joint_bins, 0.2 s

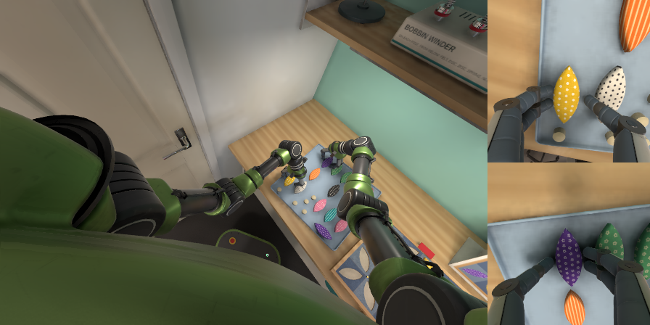R joints 9 35 43 40 -68 98, 684 -252 21, 0 0 -100, -49 -87 0, 44, tips 0 -31 145, 12 30 146, -12 30 146. L joints -28 21 66 40 -85 91, 505 -87 22, 0 0 -100, -41 -91 0, 45, tips 0 31 145, 12 -30 146, -12 -30 147. Torso joints 695. Base. Camera 95 21 882, 43 16 -89, 35 -94 0

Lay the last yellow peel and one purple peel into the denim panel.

128 128 128 128 128 128 90 128 128 128 128 129 128 128 128 128 128 128 128 128 128 128 91 128 128 129 128 128 128 128 128 128 128 128 128 128
